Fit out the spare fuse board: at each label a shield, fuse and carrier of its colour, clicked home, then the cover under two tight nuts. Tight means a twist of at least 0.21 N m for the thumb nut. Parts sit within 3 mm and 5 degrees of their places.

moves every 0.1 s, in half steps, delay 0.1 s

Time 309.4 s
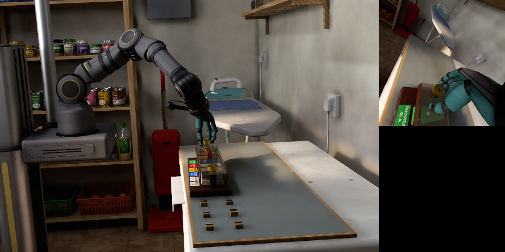C510 R509576599500600501555500583040t513513604i520566605m505565605e452498631

R508500463i500501500
R558500440
R576502441
R545502483m498492499
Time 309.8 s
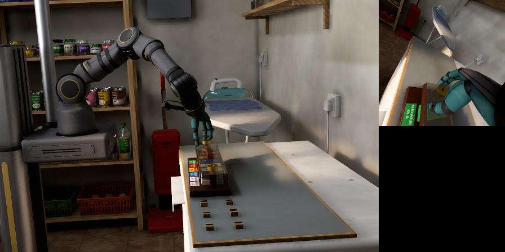C510 R507576597500600501555499584045t513513604i522571605m506571606e452497631

R499502534i498492500
R446498561i499494500m500499500e473450557
R420498548i500497500e468444552
R451498503i500499500
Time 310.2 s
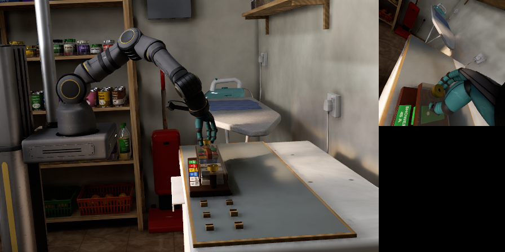C510 R507576600500600501555500583039t513513604i520565605m505565605e452498631

R507500465i500501500
R558500440
R578502441
R545502483m498492499
